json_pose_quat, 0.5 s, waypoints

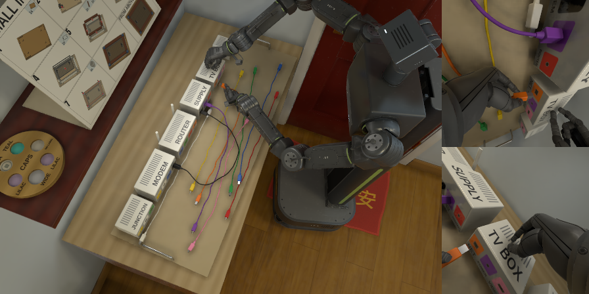R 637 -265 94, 18 4 -98, 98 12 18, 0, tips 13 32 104, 13 51 105, 5 37 62, -8 33 55, -18 33 50. L 565 -195 50, 49 -87 -1, -5 -4 100, 2, tips 11 -29 104, 14 -49 105, 6 -38 52, -9 -36 47, -18 -35 43. Base. Camera 548 707 1397, 1 -41 -91, -100 -8 3
{"right": {"position": [0.637, -0.265, 0.094], "rotation": [0.055, 0.660, 0.746, 0.074], "gripper": 0.000, "thumb": [0.013, 0.032, 0.104], "index": [0.013, 0.051, 0.105], "middle": [0.005, 0.037, 0.062], "ring": [-0.008, 0.033, 0.055], "little": [-0.018, 0.033, 0.050]}, "left": {"position": [0.565, -0.195, 0.050], "rotation": [0.675, 0.693, 0.159, 0.197], "gripper": 0.002, "thumb": [0.011, -0.029, 0.104], "index": [0.014, -0.049, 0.105], "middle": [0.006, -0.038, 0.052], "ring": [-0.009, -0.036, 0.047], "little": [-0.018, -0.035, 0.043]}, "base": [0.000, 0.000, 0.000]}

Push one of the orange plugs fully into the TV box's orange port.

{"right": {"position": [0.639, -0.266, 0.083], "rotation": [0.055, 0.661, 0.745, 0.070], "gripper": 0.022, "thumb": [0.010, 0.009, 0.107], "index": [0.013, 0.050, 0.105], "middle": [0.005, 0.037, 0.061], "ring": [-0.008, 0.034, 0.055], "little": [-0.017, 0.033, 0.050]}, "left": {"position": [0.576, -0.199, 0.046], "rotation": [0.686, 0.691, 0.197, 0.114], "gripper": 0.000, "thumb": [0.016, -0.055, 0.092], "index": [0.018, -0.023, 0.092]}, "base": [0.000, 0.000, -0.001]}
